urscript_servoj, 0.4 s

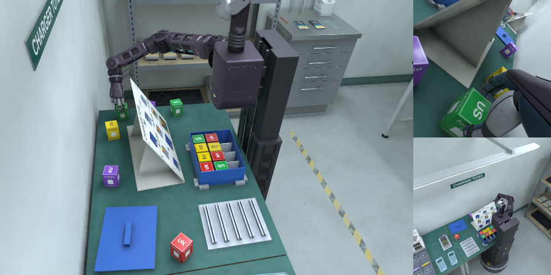R joints 76 51 -104 57 139 -68 -104, 501 -292 72, 0 3 -100, -2 100 3, 46, tips 13 10 105, 19 68 105, 5 68 105, -8 34 53, -17 33 47. Torso joints 704. Base. Camera 411 1051 998, -19 -74 -65, -98 20 6
servoj([1.3272, 0.8970, -1.8084, 0.9966, 2.4184, -1.1884, -1.8104])
rq_move(109)
set_thumb([0.013, 0.010, 0.105])
set_index([0.019, 0.068, 0.105])
set_middle([0.005, 0.068, 0.105])
set_ring([-0.008, 0.034, 0.053])
set_little([-0.017, 0.033, 0.047])
set_torso([0.704])
set_base([0.000, 0.000, 0.0000])

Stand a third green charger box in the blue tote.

servoj([1.3937, 0.9250, -1.8513, 1.0536, 2.4287, -1.1900, -1.7769])
rq_move(157)
set_thumb([0.014, 0.034, 0.100])
set_index([0.018, 0.055, 0.103])
set_middle([0.005, 0.055, 0.102])
set_ring([-0.008, 0.034, 0.051])
set_little([-0.017, 0.033, 0.045])
set_torso([0.703])
set_base([0.000, 0.000, 0.0001])
